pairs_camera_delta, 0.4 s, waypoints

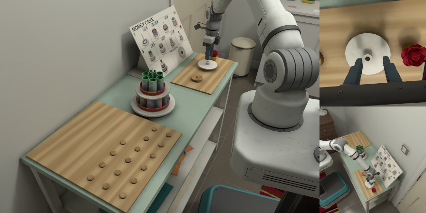R 269 -277 1361, 0 79 61, 50 -53 68, 40. Base. Camera 1447, 0 -79 -62

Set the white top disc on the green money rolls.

position x=-3 y=+11 z=+0 rotation rx=+0.1 ry=-0.1 rz=+0.1 | base forward=+0 left=+0 turn_left=+0.0
